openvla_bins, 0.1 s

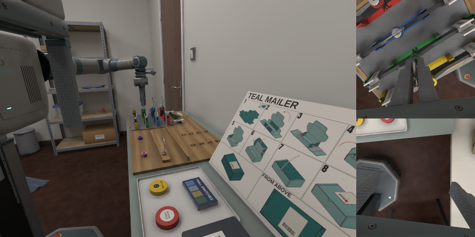R -164 22 203, 2 96 29, 6 29 -96, 128. L -226 -97 1102, 2 96 29, -13 29 -95, 8. Base. Camera 352, -3 -96 -29

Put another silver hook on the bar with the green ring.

128 128 128 128 128 128 255 128 128 128 128 129 129 75 128 128 128
